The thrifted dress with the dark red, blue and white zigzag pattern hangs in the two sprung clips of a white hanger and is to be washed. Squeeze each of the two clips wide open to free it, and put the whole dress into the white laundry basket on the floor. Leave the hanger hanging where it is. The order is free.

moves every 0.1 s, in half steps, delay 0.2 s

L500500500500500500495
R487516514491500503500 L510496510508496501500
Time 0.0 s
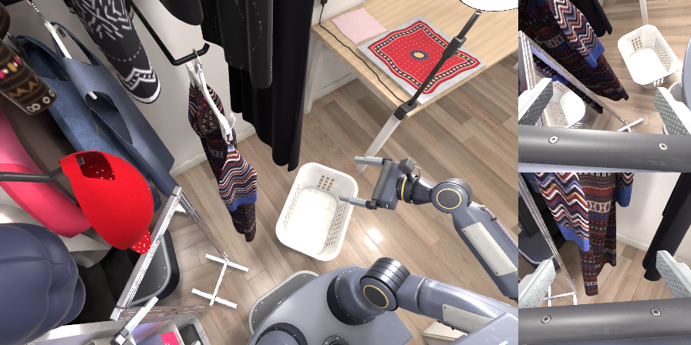C565 R561671327425552541545494589110e642648234 L461653241534559573566540437110e497646152

R467542537481502505500 L524492527522490504490
R452562552470504507500 L534490539532486504500
R449566556468504506500 L536490539534486504495
R447568557468504508500 L538486539536484504500
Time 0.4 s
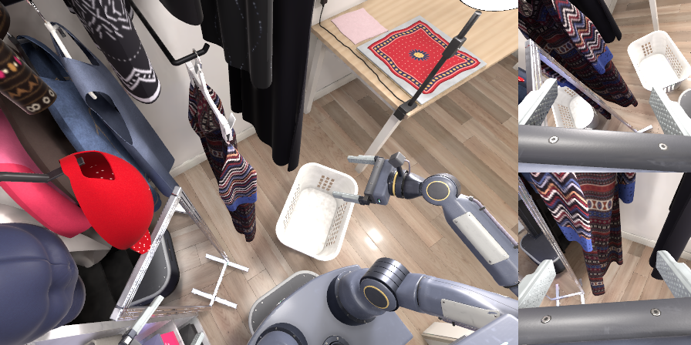C565 R556678333424555536546505589110e639642244 L465651245529550582569549446100e501650148

R449564556470506509500 L538486539534484504495
R449564556468506506500 L538486537534486504500
R449564556468504506500 L536486537536486504495
R462548544477504506500 L536486535536484504500
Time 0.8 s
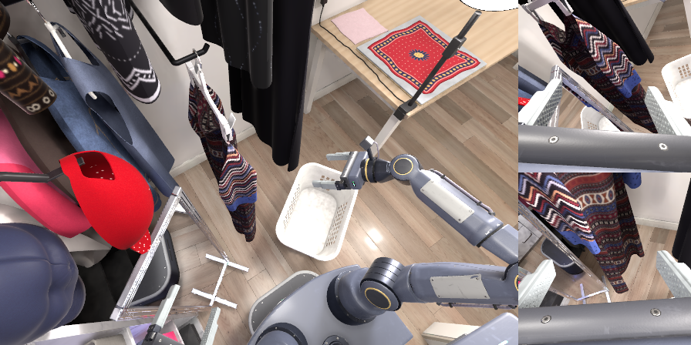C565 R545692344422558525548528583110e627633265 L473649254518529594572561467090e507658141

R482524521 L538488535534484504495
R497504504 L541486534535486506500
L539486531535486506494
L537486531536484504500
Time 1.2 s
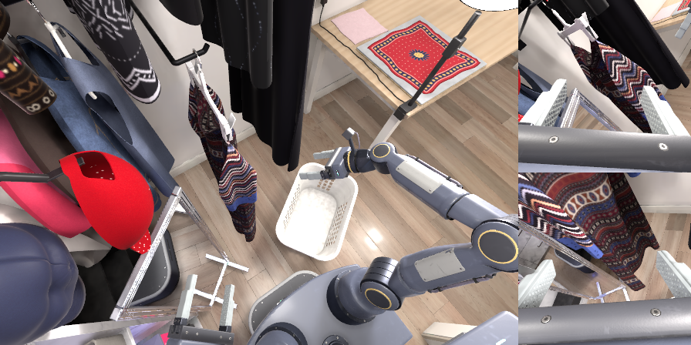C565 R540698350421558520548538579110e618630275 L481646261507506600572569491080e509665135

L535486533534484504493
L536484539534484502500
L533484545533482500500e366470543
L528480558528482493500e390426578
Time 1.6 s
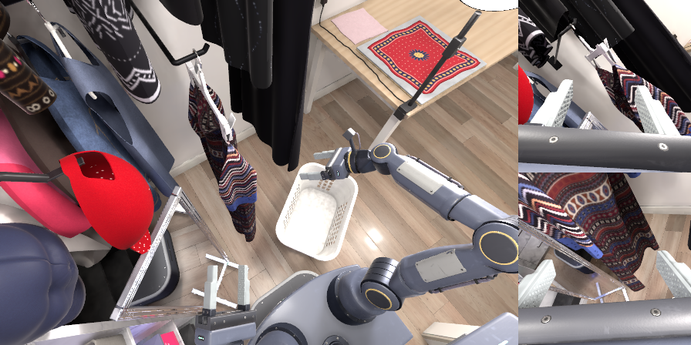C565 R540698350421558521548537579110e618630275 L488643268496482598569571515067e494669134

L517474572518482481500e440390605
L505472582505486470500
L493474584494490466500
L484478576488494465500
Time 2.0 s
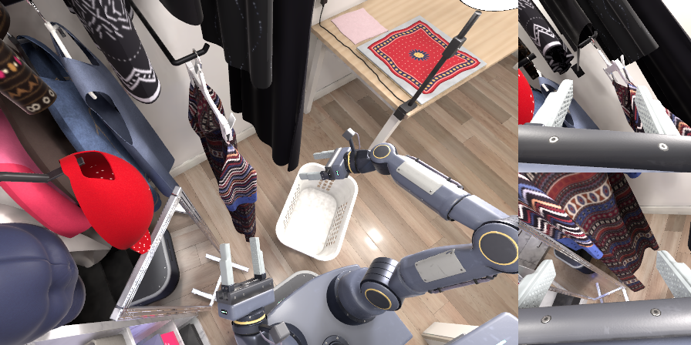C565 R540698350421558521548537579110e618630275 L492639283482472594574559532067e479650153

L481478572486496467500
L483480572486496467500
L485480572486496467500
L487480573486496465500
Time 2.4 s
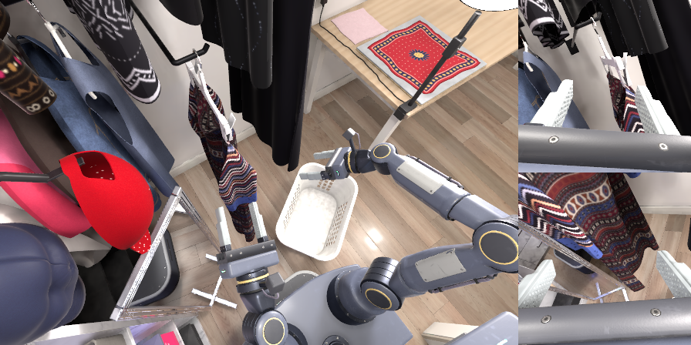C565 R540698350421558521548537579110e618630275 L489635299473486595585543530067e482638168

L485480572486496465500
L485480572486494465500
L487480571486496467500
L493486552490498476500
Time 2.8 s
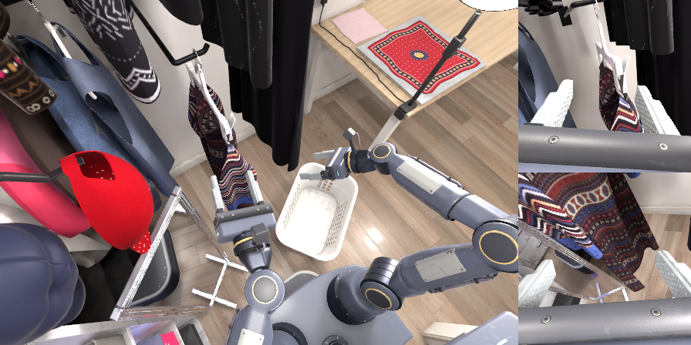C565 R540698350421558521548537579110e618630275 L485631314469503595593523529067e482632184

L495492526494498487500
hold
hold
hold
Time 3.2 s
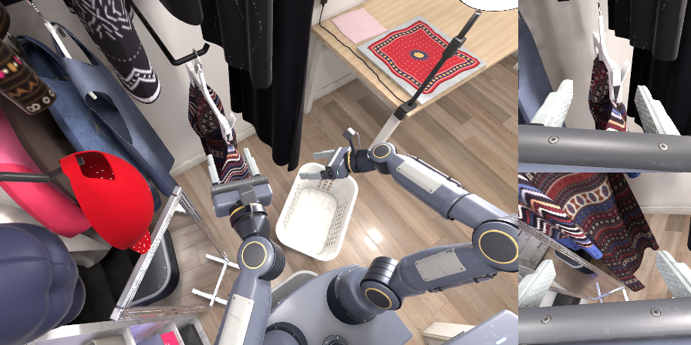C565 R540698350421558521548537579110e618630275 L484629322468512594594514530067e482629192

hold
hold
R501498496 L499498494
L499496494
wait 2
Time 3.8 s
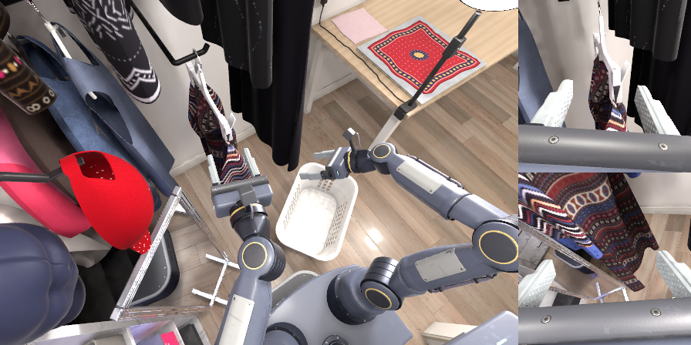C565 R540698350421558521548538579110e618630275 L484629321468512594594514530067e482630191

R500498498 L500500498
L500500502500498498500
L502500523494492491500
L504502543485484483500
L508504556482482478500
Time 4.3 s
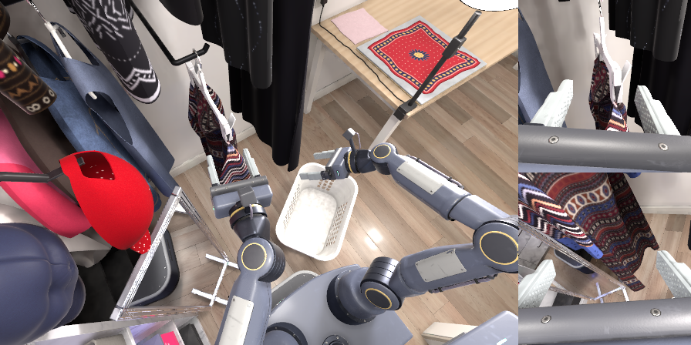C565 R540698350421558521548537579110e618630275 L484629322467513594594513531067e482629194

L506504558480480476500
L506504556482480476500
L504504554484482479500
L498510546488488486500
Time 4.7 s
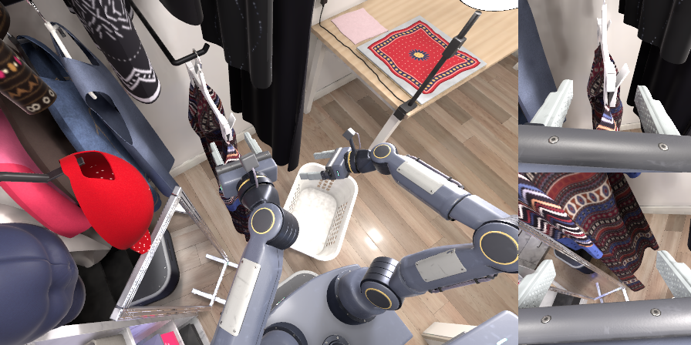C565 R540698350421558521548537579110e618630275 L485630333459531586591504542067e484627213

L489512539493494493500
L480514531
L480514529
L480516531502500500500
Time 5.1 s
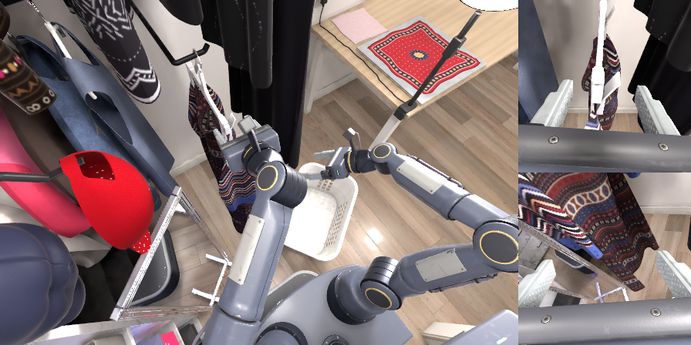C565 R540698350421558521548538579110e618630275 L484632343456541580587499549067e486629225

L483514527
L489508516
hold
hold
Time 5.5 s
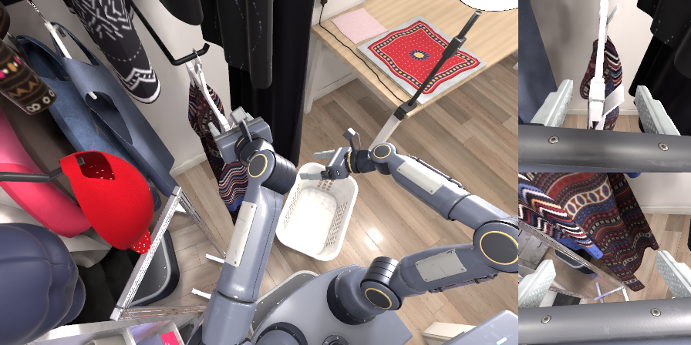C565 R540698350421558521548538579110e618630275 L481636350456541580587499549067e485630230

L501498496500500500460
L501500496500500500460
L501500496500500500460
hold
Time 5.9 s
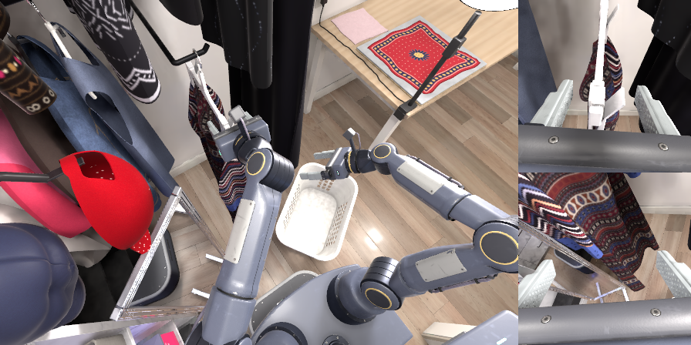C565 R540698350421558521548538579110e618630275 L480636350456541580587499549067e485630230

L500498498500500500460
L500498498500500500461
hold
hold
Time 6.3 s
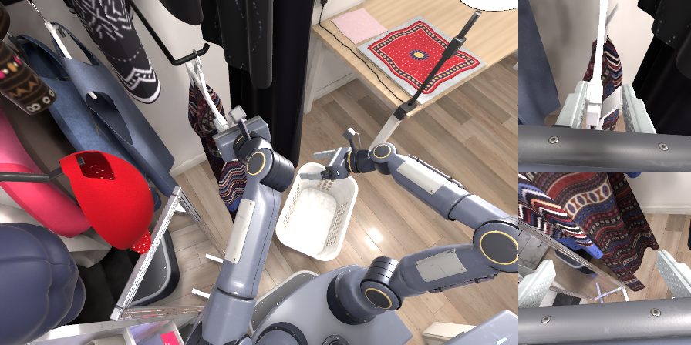C565 R540698350421558521548538579110e618630275 L480635350456541580587499549033e485630230

hold
hold
hold
hold
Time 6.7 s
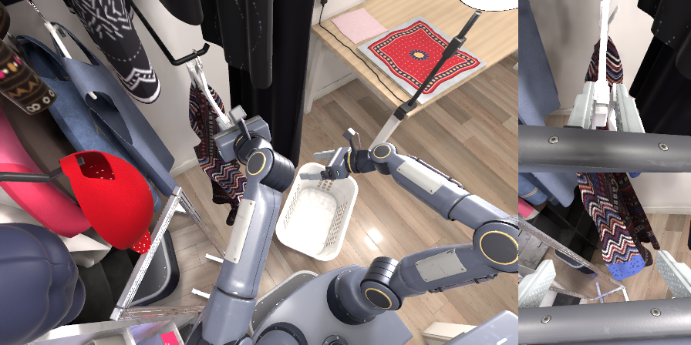C565 R540698350421558521548538579110e618630275 L480635350456541580587499549021e485630230

hold
hold
L501498496500500500510
L501498496500500500507
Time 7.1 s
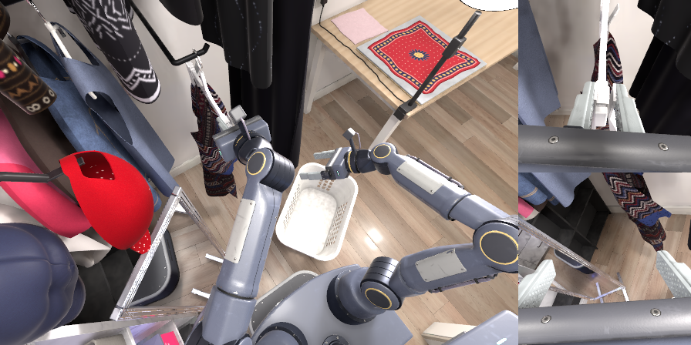C565 R540698350421558521548538579110e618630275 L480635350456540580587499549021e485630230

hold
hold
L498500498500500500506
hold
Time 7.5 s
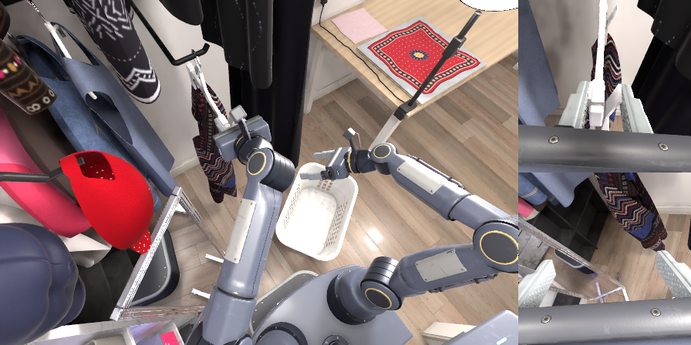C565 R540698350421558521548538579110e618630275 L481635350456541580587499549032e485630230

L500500498
hold
hold
hold
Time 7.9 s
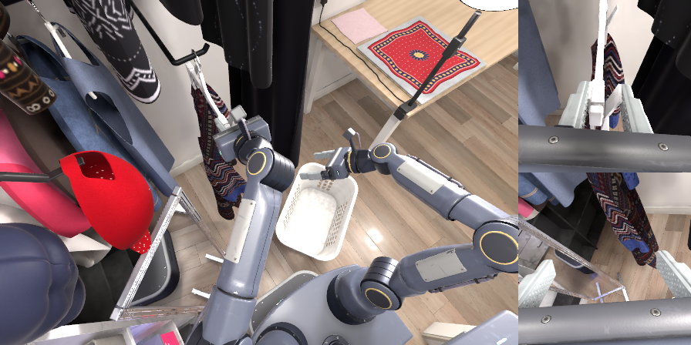C565 R540698350421558521548538579110e618630275 L481636350456541580587499549038e486630230

L498498498500500500516
hold
hold
L501498496
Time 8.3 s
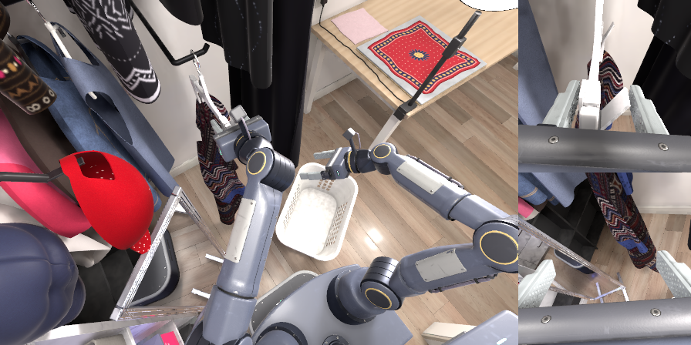C565 R540698350421558521548538579110e618630275 L480636350456541580587499549054e486630230

L503498494502500498512
L510504479515496495500
L517512464528492491500
L517520460535492488500
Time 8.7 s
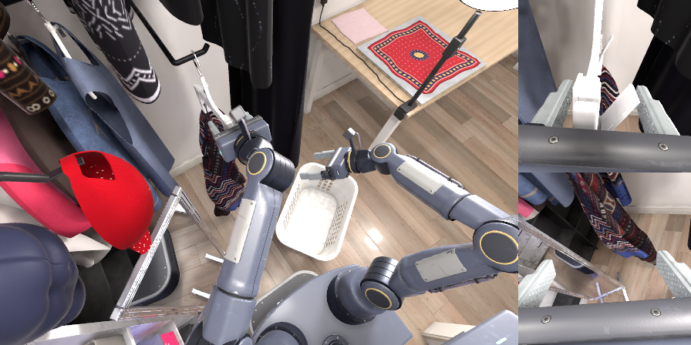C565 R540698350421558521548538579110e618630275 L481636349455538581587496550066e485629228

L512526470537492488500
L503536486539492489500
R496500499 L498546498539494489500
R470504509 L494548509538496491500
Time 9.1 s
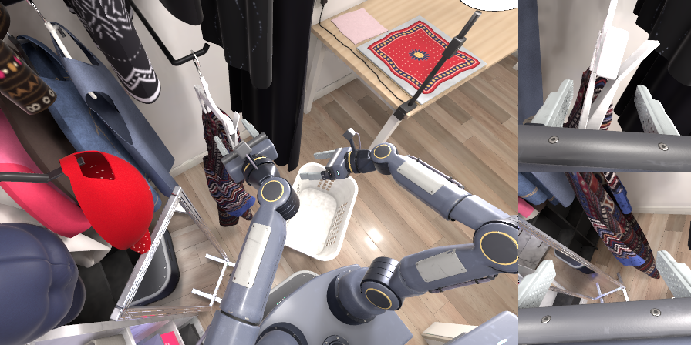C565 R540698350421558521548538579110e618630275 L484642343453520586583476551066e486628219

R441510520498502500500 L489546516540496495500
R422516528496502501500 L481540527540498503500
R419516530 L477530535536498513500
R417516530498502502500 L477520538533498522500
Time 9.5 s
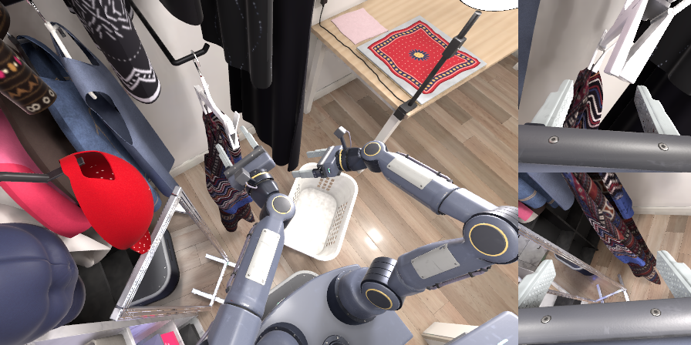C565 R530700354421559520549539578110e611629282 L482651347451498587581461544066e486629225

R419516530498504500500 L478512541531498528500
R422514528498504500500 L476506542529498530500e507532583
R420514528498504502500 L474506544529496530500
R424514529498502502500 L476506540529496530500
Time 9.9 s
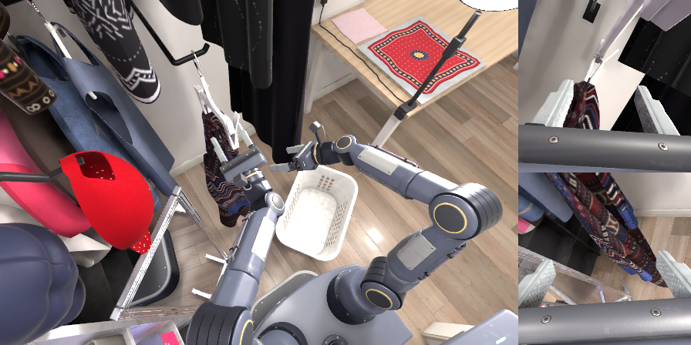C565 R513704360422559520550540576110e597630292 L476655356453471583587467538066e487634241

R426514527498502502500 L479508537528496527500
R450508517 L486506524517498519500e488538553
R479502504
hold
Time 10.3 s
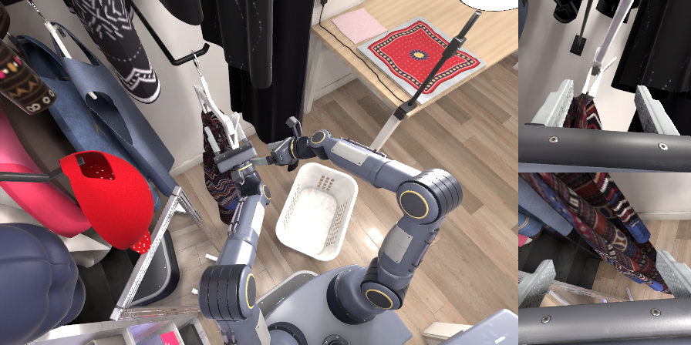C565 R499707366422559520551542575110e585633300 L472657365458449575591477535066e487642256

hold
hold
hold
hold
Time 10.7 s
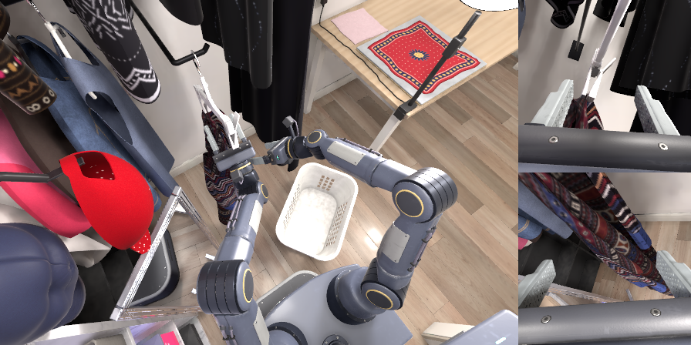C565 R499707366422559521551542575110e585633300 L472656364459449575591477535066e486643256

L500498498
hold
L500500498
hold
